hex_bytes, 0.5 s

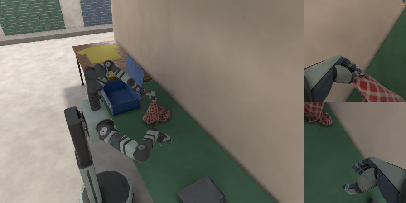R 115 1144 1015, 7 100 4, 80 -8 59, 49, tips 13 9 105, 18 71 106, 3 70 105, -11 71 102. L 33 1016 1386, 32 94 7, -93 33 -19, 0, tips 13 -44 101, 20 -45 104, 3 -48 105, -11 -42 103. Base. Camera 1330, 1 59 80, 100 -2 0

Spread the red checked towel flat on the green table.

7FC7FC7FF8008008006328008008008008008008008008008008008008A763247EA0E7C479BFFF800800800800800800800800800800800800800800800
